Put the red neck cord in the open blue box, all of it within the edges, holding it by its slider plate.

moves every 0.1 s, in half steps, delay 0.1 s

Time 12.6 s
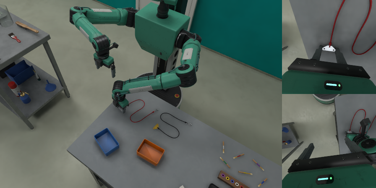C552 R448720460500600500582500443110e400678540 L469772428500600499566500425045e556685425

L510420500498500502500e523460505
L522396501495502505500e539444507
L533388499490502510500e558438509
L538392496485502513500e568442509
L542396495482500515500e575446512
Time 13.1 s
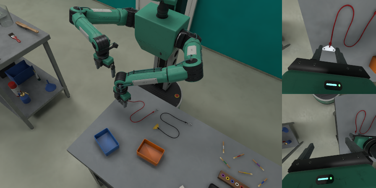C552 R448720460500600500582500443110e400677540 L473750427494600494565499424045e569671427

L546396496482500517500e579450515
L550398497480502516500e584456517
L552396495478502518500e586460519
L554398496478502518500e587468521
L554400496477502520500e589476524
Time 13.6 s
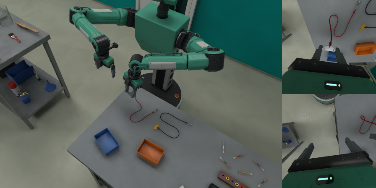C552 R448720460500600500582500443110e400677540 L486723426479595476565495424045e592659432

L554400496477502520500e589484526
L556400498475500519500e586490527
L556398498475500519500e584496529
L556396498475502521500e581500530
L554396498473502521500e577506529
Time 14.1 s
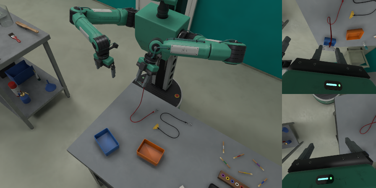C552 R448720460500600500582500443110e400678540 L501697424462582457565491425045e616657440

L553394499473502521500e572510528
L549392501472500523500e564512526
L545390502472500523500e558514525
L540388503471502522500e548512523
L534386503471502522500e534518512
